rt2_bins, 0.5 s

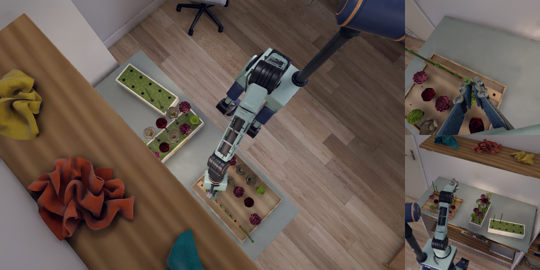R 688 180 174, 41 29 -86, 58 -82 -1, 7. Base. Camera 647 80 1260, -13 -12 -98, -66 75 0

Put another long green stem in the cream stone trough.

0 150 114 163 128 128 120 255 128 128 128
